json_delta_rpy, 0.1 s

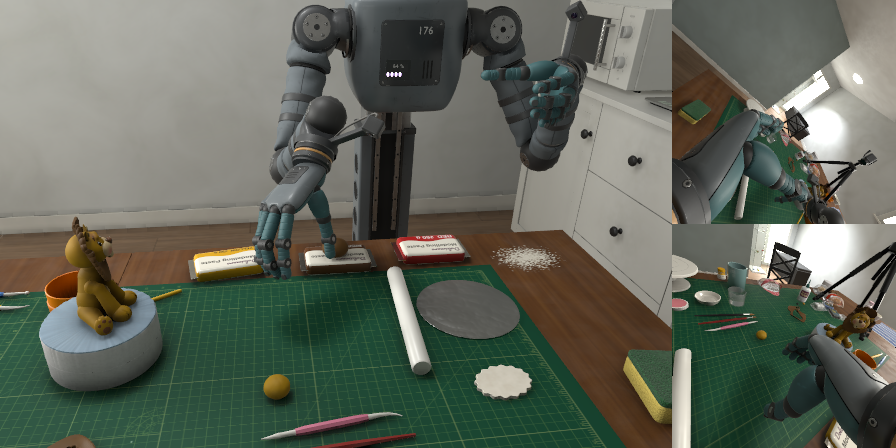R 524 -240 95, 30 12 -94, 67 -73 12, 83, tips 15 -3 124, 21 96 125, 4 96 125, -13 96 122, -28 97 106. L 440 66 318, 23 -97 1, -97 -23 2, 96, tips 15 12 123, 21 -106 124, 4 -106 125, -13 -107 122, -28 -104 102. Camera 1182 -283 478, -89 11 -44, 12 99 1

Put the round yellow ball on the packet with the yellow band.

{"right": {"position": {"x": 20.2, "y": -8.4, "z": -1.5}, "rotation": {"roll": 0.2, "pitch": -0.1, "yaw": 0.1}, "grip": 0.86}}
